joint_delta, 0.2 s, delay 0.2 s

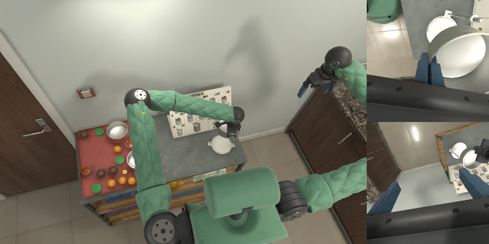R joints 170 82 -132 122 -62 116 -138, 473 -510 694, 0 0 -100, 0 100 0, 110. L joints 99 4 -108 109 93 -70 -4, 548 -227 274, -1 0 -100, 96 -29 0, 3. Torso joints 877. Base. Camera -71 227 1611, 49 -14 -86, -23 -97 3

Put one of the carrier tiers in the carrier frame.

R500501500501500500500500 L442480443472430544513497 B500500500
